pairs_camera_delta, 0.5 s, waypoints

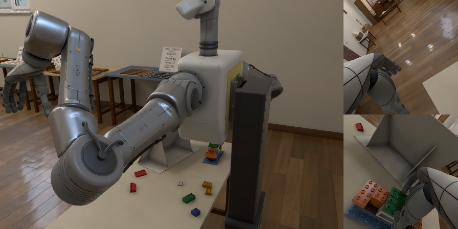R 272 188 1851, 0 94 33, -91 -13 39, 29, tips 15 20 122, 17 80 123, 7 48 68, -11 46 60. L -373 -14 782, 2 94 35, 92 12 -38, 104, tips 9 10 133, 25 -112 135, 6 -113 135, -11 -113 131. Base. Camera 917, -2 -94 -34

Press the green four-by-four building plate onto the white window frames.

R: position x=+0 y=+17 z=+4 grip=-14 thumb thumb_x=+1 thumb_y=+7 thumb_z=-1 index index_x=+0 index_y=-6 index_z=-1 middle middle_x=+0 middle_y=+0 middle_z=+0 ring ring_x=+0 ring_y=+0 ring_z=+0 | L: position x=+0 y=+1 z=-2 rotation rx=+0.1 ry=+0.0 rz=+0.0 | base forward=+0 left=+0 turn_left=+0.0
